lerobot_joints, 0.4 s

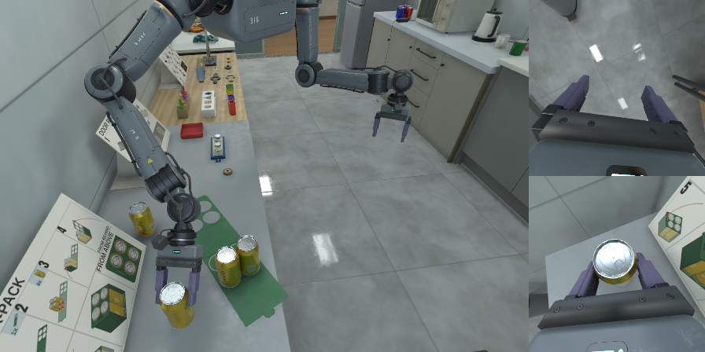R joints -5 62 -28 78 2 -40 -83, 442 -673 140, 49 -57 -66, -76 -65 0, 65. L joints 5 -6 10 98 15 -98 83, 466 267 170, 9 -14 -99, -96 -29 -5, 94. Torso joints 649. Base. Camera 843 -756 784, -57 53 -63, 70 72 -2
{"right_j1.pos": -5.3, "right_j2.pos": 61.8, "right_j3.pos": -28.0, "right_j4.pos": 78.1, "right_j5.pos": 1.6, "right_j6.pos": -40.3, "right_j7.pos": -83.0, "right_grip.pos": 69, "left_j1.pos": 4.7, "left_j2.pos": -6.1, "left_j3.pos": 9.5, "left_j4.pos": 97.9, "left_j5.pos": 14.7, "left_j6.pos": -98.0, "left_j7.pos": 82.7, "left_grip.pos": 100, "t1.pos": 648.6, "forward.pos": 0.0, "left.pos": 0.0, "turn_left.pos": 0.0}

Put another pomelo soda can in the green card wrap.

{"right_j1.pos": -19.3, "right_j2.pos": 68.8, "right_j3.pos": -30.5, "right_j4.pos": 98.4, "right_j5.pos": 15.1, "right_j6.pos": -54.2, "right_j7.pos": -78.7, "right_grip.pos": 60, "left_j1.pos": 4.7, "left_j2.pos": -6.1, "left_j3.pos": 9.5, "left_j4.pos": 97.9, "left_j5.pos": 14.8, "left_j6.pos": -98.0, "left_j7.pos": 82.8, "left_grip.pos": 100, "t1.pos": 648.7, "forward.pos": 0.0, "left.pos": -0.1, "turn_left.pos": 0.0}
